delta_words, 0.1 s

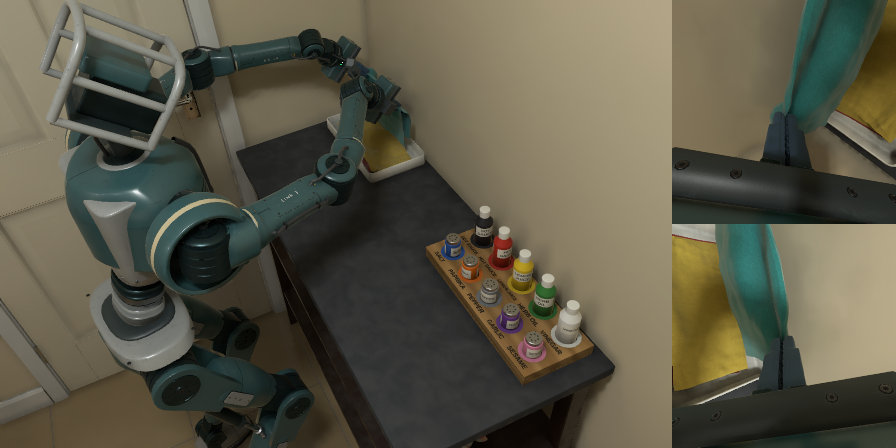R 54 920 1390, 44 64 63, 64 -72 28, 2. L -22 911 1563, 61 68 41, -63 73 -28, 2. Base. Camera 1897, -8 69 72, 99 11 0

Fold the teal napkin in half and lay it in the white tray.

R right 6 down 3 away 3 tipright 1 close 2 L right 6 down 3 away 3 tipaway 1 tipright 1 close 2 B500500500
